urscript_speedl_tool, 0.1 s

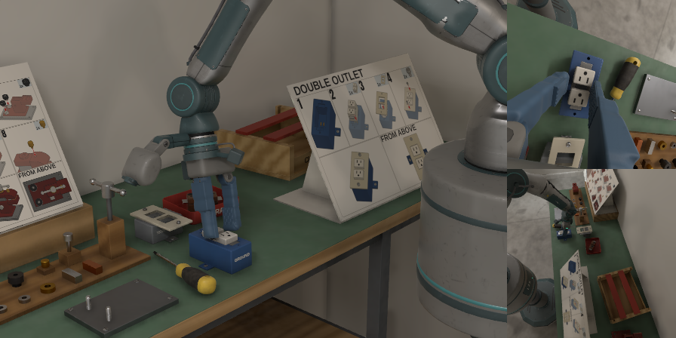R -83 630 1413, 13 94 -30, -70 -13 -70, 38. Base. Camera 1555, 0 34 94, 100 1 0

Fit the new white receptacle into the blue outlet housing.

speedl(in_tool([0.003, -0.007, -0.006, 0.00, 0.00, 0.00]), a=5)
rq_move(129)
set_base([0.000, 0.000, 0.00])
